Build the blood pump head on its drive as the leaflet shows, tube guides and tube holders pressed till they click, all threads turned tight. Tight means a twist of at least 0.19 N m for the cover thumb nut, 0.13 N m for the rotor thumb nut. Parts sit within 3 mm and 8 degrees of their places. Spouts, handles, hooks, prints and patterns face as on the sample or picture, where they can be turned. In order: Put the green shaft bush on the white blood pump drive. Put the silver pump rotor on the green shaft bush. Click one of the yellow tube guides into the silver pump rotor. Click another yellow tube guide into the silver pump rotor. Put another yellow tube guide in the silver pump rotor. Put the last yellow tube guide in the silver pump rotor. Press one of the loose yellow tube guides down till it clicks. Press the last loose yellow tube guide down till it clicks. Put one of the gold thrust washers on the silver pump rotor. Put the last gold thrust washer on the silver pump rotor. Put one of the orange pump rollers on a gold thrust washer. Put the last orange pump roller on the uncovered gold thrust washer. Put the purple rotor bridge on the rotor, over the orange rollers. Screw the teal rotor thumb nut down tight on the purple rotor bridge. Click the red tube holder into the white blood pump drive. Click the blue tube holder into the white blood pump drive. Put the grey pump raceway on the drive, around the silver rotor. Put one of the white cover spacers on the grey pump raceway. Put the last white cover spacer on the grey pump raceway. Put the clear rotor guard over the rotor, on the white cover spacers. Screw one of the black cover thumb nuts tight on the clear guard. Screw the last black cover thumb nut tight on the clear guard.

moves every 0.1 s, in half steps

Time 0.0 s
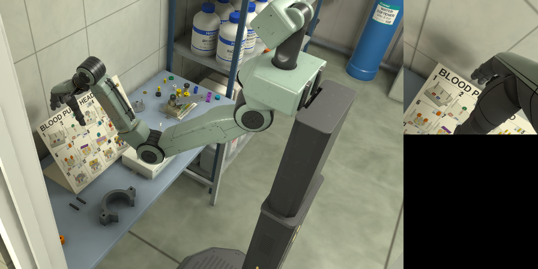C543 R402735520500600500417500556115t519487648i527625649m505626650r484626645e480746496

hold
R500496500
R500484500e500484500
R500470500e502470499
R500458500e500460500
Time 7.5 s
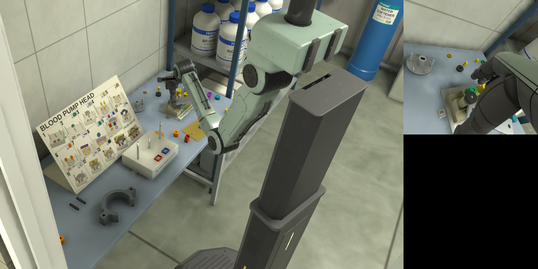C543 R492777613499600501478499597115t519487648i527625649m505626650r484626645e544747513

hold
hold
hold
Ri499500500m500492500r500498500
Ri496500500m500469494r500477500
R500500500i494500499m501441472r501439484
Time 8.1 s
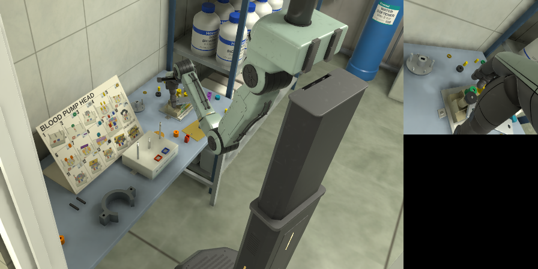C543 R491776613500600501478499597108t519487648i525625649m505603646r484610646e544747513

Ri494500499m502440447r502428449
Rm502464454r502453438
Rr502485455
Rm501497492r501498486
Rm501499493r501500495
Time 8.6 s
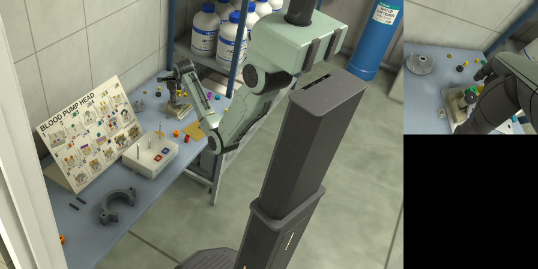C543 R492777613500600501478499597083t520487647i520625648m508553594r487547583e544747513

hold
Rm500500497r500501497 B506500500
B518500500
B531500500
B541500500
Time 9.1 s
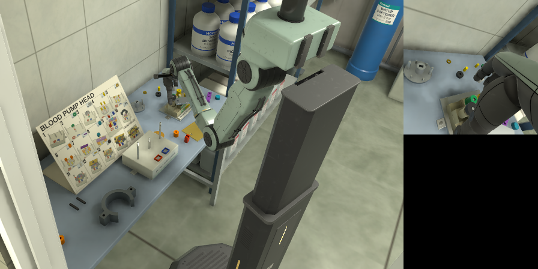C543 R486776620499600502478498597083t520487647i520625648m508553590r487548580e539747519

B548500500
B551500500
B549500500
R503498497 B542500500
B533500500
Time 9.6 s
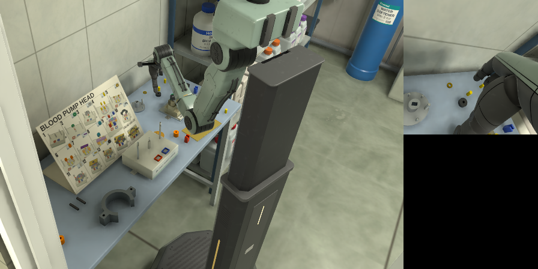C543 R468777640500600501478499597083t520487647i520625648m508553590r487548580e522747539

B522500500
hold
hold
hold
hold
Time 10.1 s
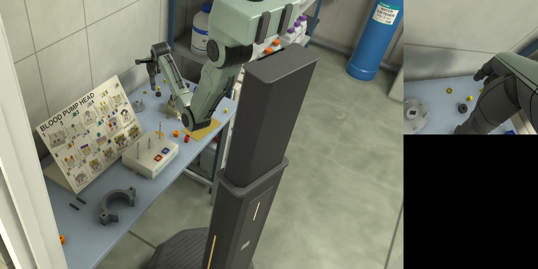C543 R466776642499600501478498597083t520487647i520625648m508553590r487548580e518747543

hold
hold
hold
hold
hold
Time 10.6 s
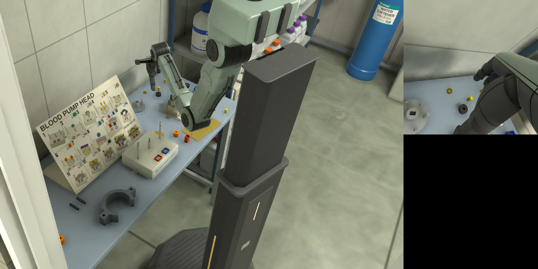C543 R466776643499600501478499597083t520487647i520625648m508553590r487548580e518747543

hold
R512502520500502500500t500501500i500496501
R525504542500506500500t500504501i500489502
R539504563500510500500t500507501i500487502
R549506579500514500500t500509501i500487501
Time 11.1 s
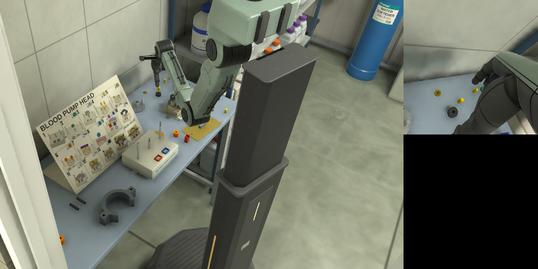C543 R472777653499600501483499599071t520493649i520613650m508553590r487548580e518745548

R556508587500518500500t500510500i500489500
R556512590503520500500t500510500i500489498
R556514590503520500500t500511500i500490492
R556516587503518500500t500510499i501490486
R552522581503516500500t500510495i502491483
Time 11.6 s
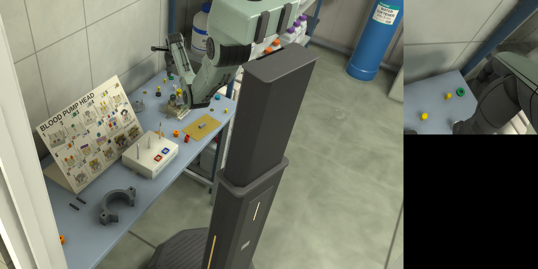C543 R488781678499600501501499600045t520510648i521593639m508553590r487548580e518737564

R546528574501516498500t501511487i502491488
R531534551t502511482i501497495
R515534525503504500500t501509485i500497499
R505522507t500504492
Rt500503498
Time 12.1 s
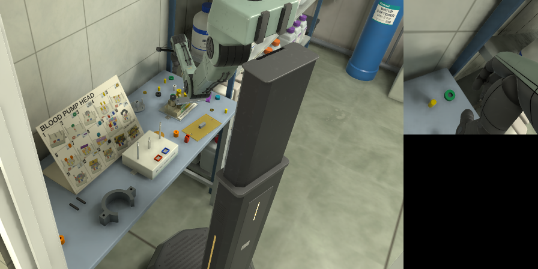C543 R494789688500600502507498600027t522524629i522586630m508553590r487548580e519732573

hold
Rt500501501i500497499m500500499r500500499
Rt500499500i500501500m500499500r500500501 B501500500
Rt500501499i500499500m500499500r500500501 B508500500
Ri500502500m500500501 B520500500
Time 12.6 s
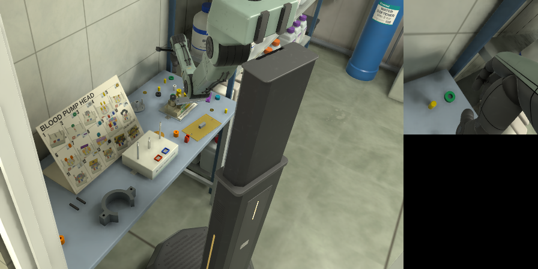C543 R493788689500600502507498600025t522525629i522585630m508552590r487548580e518732574

Ri500501500 B527500500
Rr500500499 B523500500
B511500500
hold
hold
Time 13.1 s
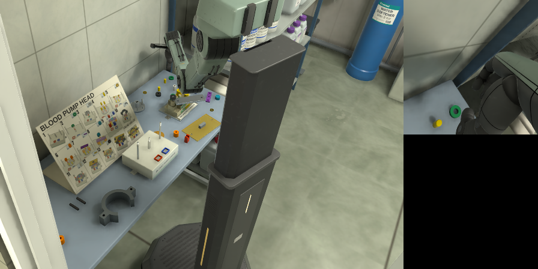C543 R487789695500600502507498600025t522526628i522587630m508552590r487548579e512732581

hold
hold
hold
hold
hold
